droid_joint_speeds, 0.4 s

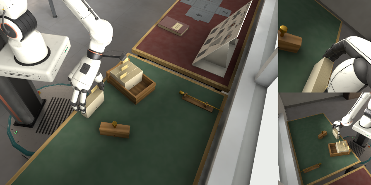R joints 11 10 130 -62 69 114, 412 -203 837, 1 0 -100, -42 -91 0, 118, tips 22 -3 177, 34 137 178, 9 137 178, -14 57 90, -30 56 81. Torso joints 452. Base. Camera 635 -710 1567, -2 62 -79, 99 11 7

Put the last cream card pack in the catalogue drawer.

[-0.06, -0.21, -0.20, 0.04, 0.43, -0.40, 0.24, 0.000, 0.000, 0.000, -0.001, -0.002, -0.001, 0.001, -0.003, 0.000, 0.000, 0.002, -0.015, -0.001, 0.004, -0.011, 0.000, 0.000, 0.000, 0.000]
